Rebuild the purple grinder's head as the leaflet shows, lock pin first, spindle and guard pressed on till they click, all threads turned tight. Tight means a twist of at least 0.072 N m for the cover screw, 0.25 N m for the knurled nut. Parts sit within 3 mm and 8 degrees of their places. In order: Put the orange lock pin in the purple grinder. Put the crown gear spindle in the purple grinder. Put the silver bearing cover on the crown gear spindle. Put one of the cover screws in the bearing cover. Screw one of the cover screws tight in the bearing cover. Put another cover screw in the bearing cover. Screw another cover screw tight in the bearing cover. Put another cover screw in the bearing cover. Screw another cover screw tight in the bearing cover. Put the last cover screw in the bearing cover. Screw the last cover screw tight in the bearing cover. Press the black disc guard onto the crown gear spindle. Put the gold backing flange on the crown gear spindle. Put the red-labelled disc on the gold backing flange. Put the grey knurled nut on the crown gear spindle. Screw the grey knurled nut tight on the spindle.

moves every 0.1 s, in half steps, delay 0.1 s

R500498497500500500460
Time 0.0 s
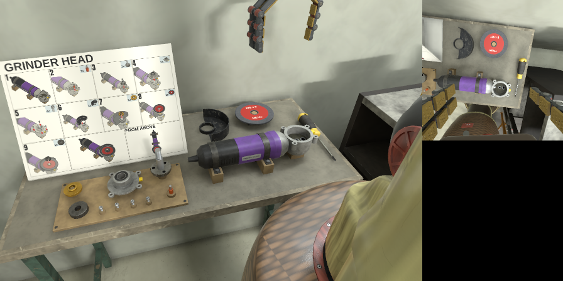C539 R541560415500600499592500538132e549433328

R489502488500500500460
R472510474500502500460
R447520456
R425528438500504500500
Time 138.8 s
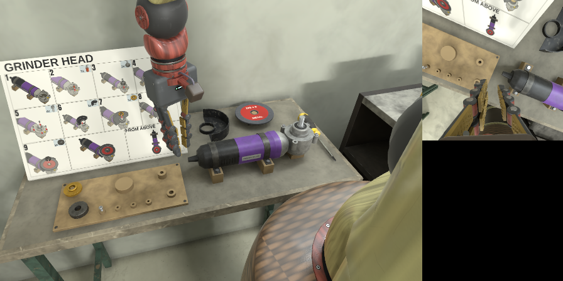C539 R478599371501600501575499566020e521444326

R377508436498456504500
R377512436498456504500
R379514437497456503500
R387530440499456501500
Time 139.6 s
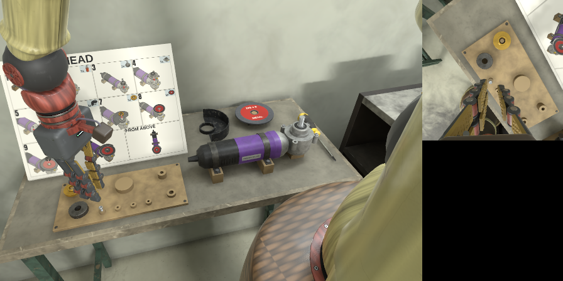C539 R435611350501600500527499596020e492456321

R499522499500494503500
hold
hold
hold
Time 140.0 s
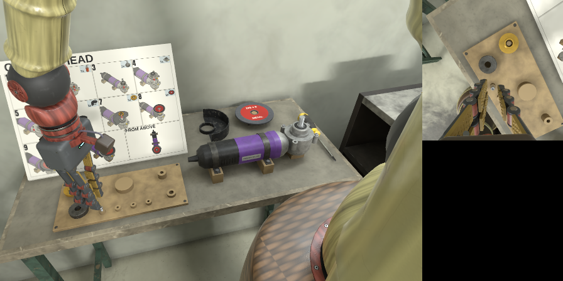C539 R434616350500600500524500597020e489460322

hold
R503496500
R504496502
hold
hold
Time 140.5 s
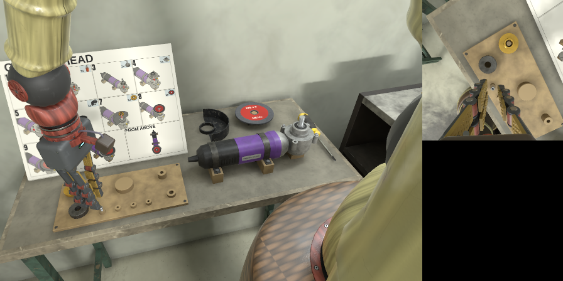C539 R434616350500600500524500597020e489460322

R504496499
hold
hold
R501512499
R501528499
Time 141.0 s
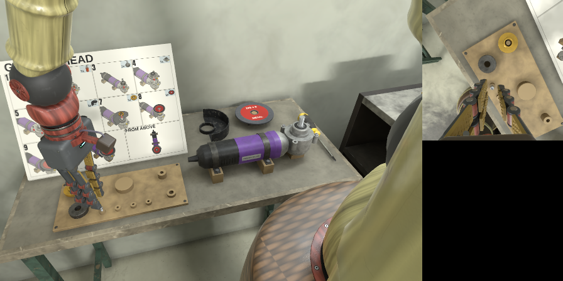C539 R434616350500600500524500597020e489460322

R501534499
R500526500
R503514500
hold
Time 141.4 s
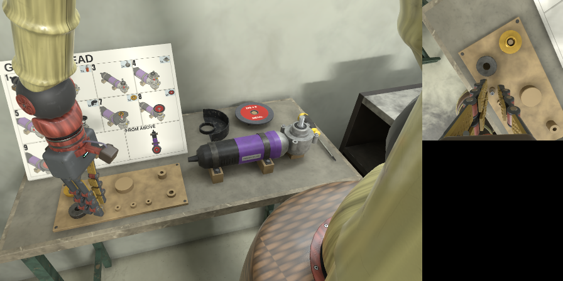C539 R434622350500600500524500597020e486464324

hold
R503496497500500500480
hold
hold
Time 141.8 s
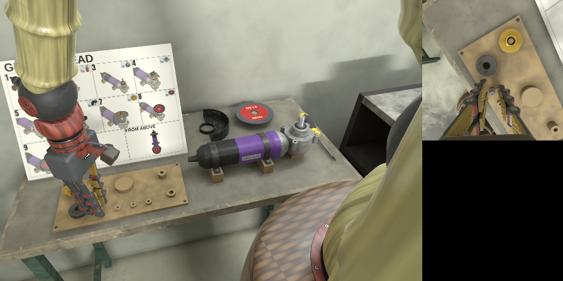C539 R435623350500600500524500597020e486465324

hold
hold
hold
hold
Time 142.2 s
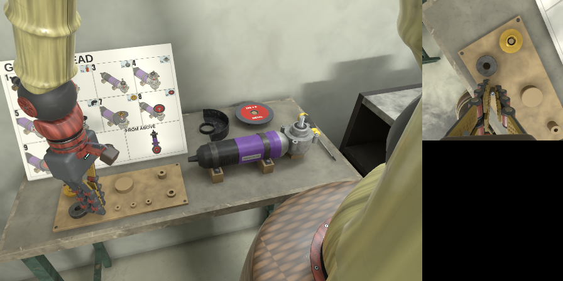C539 R434623350500600500524500597008e486465324

hold
hold
hold
hold
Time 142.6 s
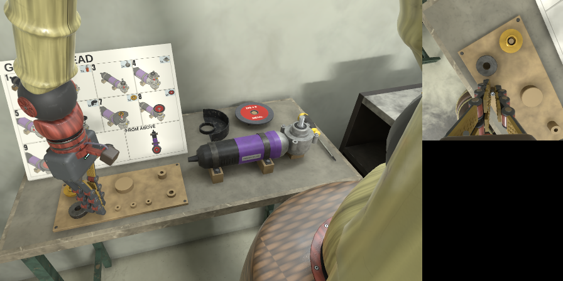C539 R434623350500600500524500597008e486465324

hold
R503474500500498500500
R504446499500496500500
R510414502500484500500
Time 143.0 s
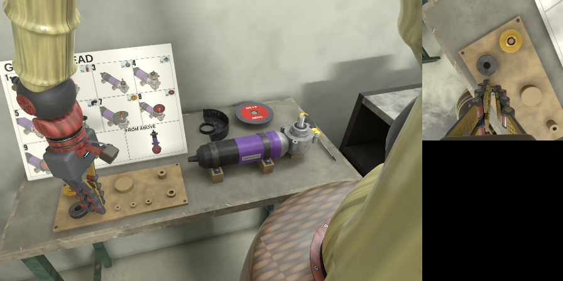C539 R434620350500600500523500597007e486464324

R524402505500472500500
R550408517500464500500
R578428524499462499500
R600458531499462499500
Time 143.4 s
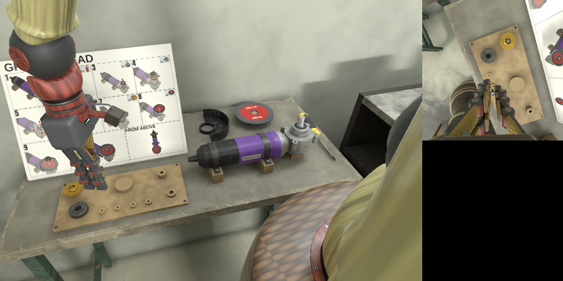C539 R441603352499600500504500600007e497453320

R610480535501462499500
R616496536501460499500
R616498536501460499500
R617498537500462497500
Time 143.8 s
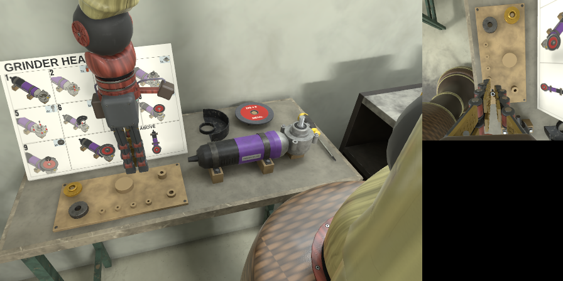C539 R462599359499600500477500597007e511446321

R617496537503462497500
R617496537503460497500
R619496536503460497500
R617498537500462497500
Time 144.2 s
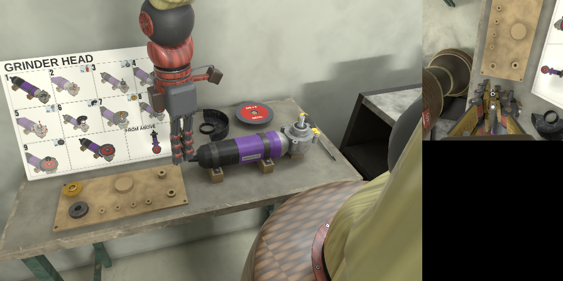C539 R485599366499600500452499588007e523442322

R617498537500462497500
R617498537501460499500
R617496537503460497500
R617496534503462497500
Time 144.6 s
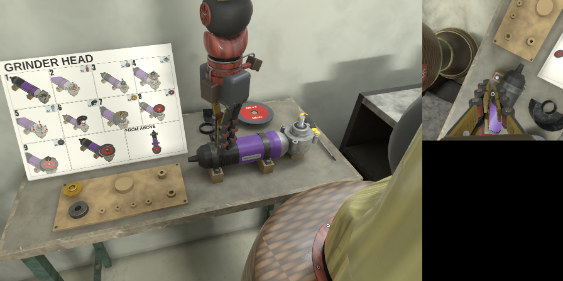C539 R508599373498600499431499572007e533440324

R617496537502462496500
R617498537502462496500
R617500537502460496500
R613504536500462497500
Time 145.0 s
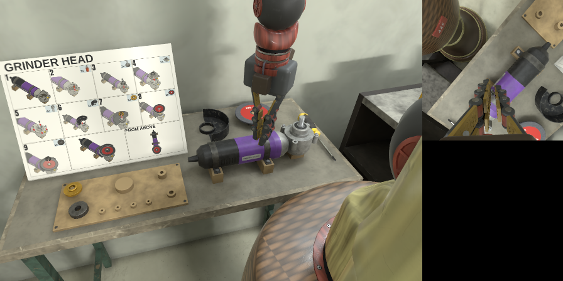C539 R530598380499600500414499551007e543440326

R605508532500464497500
R582514526502472496500
R557520516503482497500
R528516507
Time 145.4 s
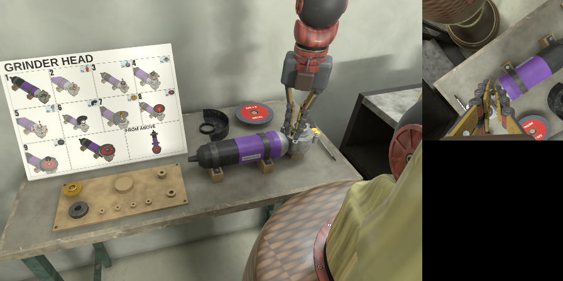C539 R549601386499600500405499531007e551441331

R510506502501496499500
hold
hold
hold
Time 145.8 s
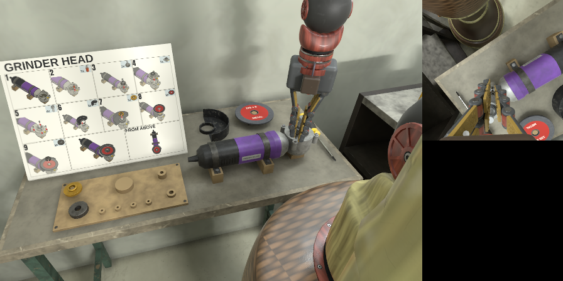C539 R551602387500600500404500529007e552443333

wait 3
R500498497
hold
hold
R500500500
R500504500
R499508499
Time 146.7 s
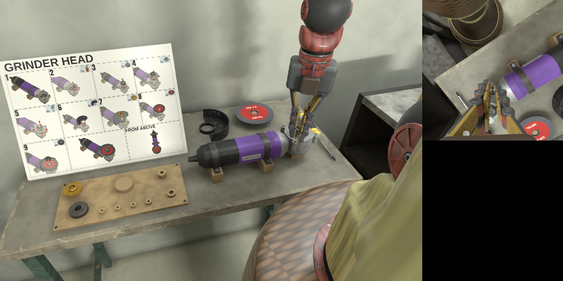C539 R551603387500600500404500529007e552443334

R500508497
R500508497
R501508499
R500510497
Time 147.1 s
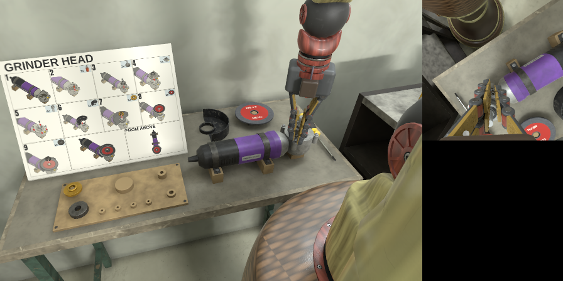C539 R551605387500600500404500529007e552444335

R500508497
R500508497
R501508499
R501508499
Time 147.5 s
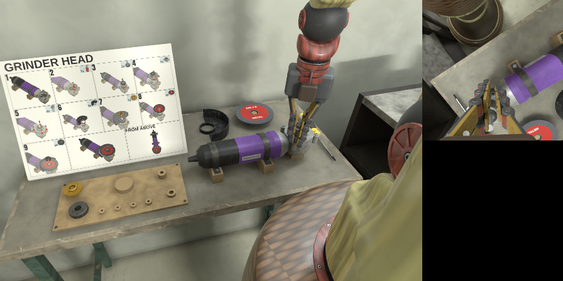C539 R551607387500600500404500529007e552445337

R500508497
R500498497
hold
hold
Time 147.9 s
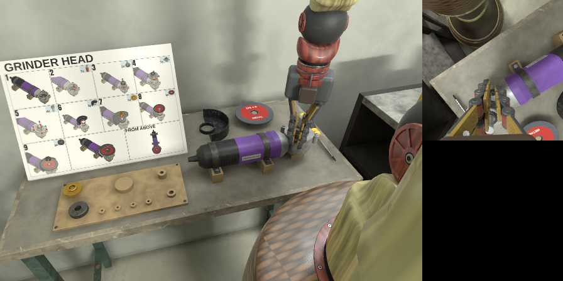C539 R551608387500600501404500529007e552446338

hold
hold
hold
R499498499500520500500
R497498500500540500500
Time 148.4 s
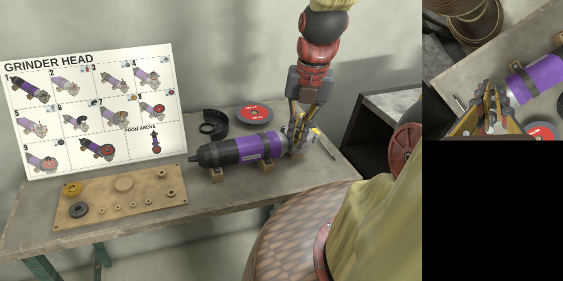C539 R551608387500600501404500529007e552446338

R497498500499550501500
R497500500499546501510
R499500499500530500509
hold
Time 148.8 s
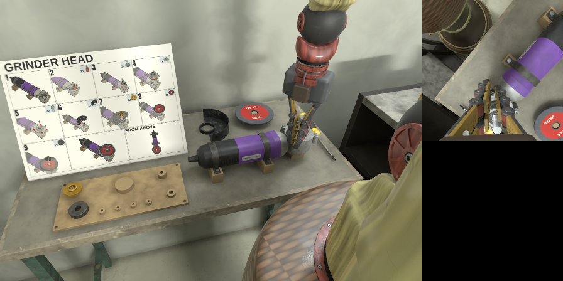C539 R550608387500600500418500558007e552446338

R499500499500502500500
hold
hold
hold
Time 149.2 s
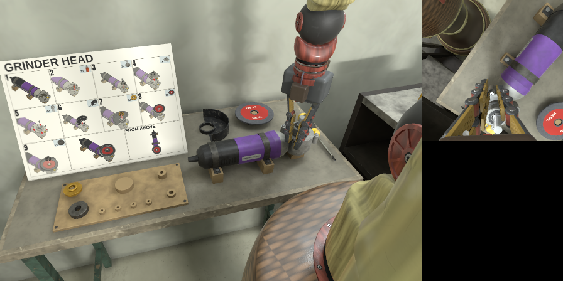C539 R550608387500600500420500560016e551446338

hold
R491498505
R480496510
R470496497
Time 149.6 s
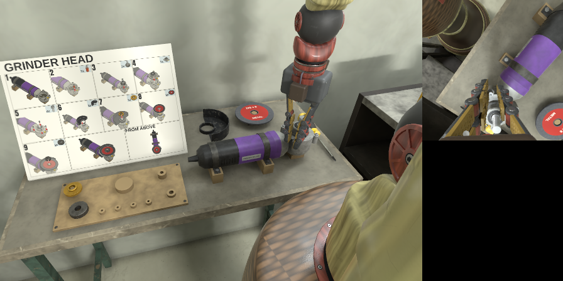C539 R549608388500600500420500560018e551446338

R467496481
R485496471
R510494475
R531492499
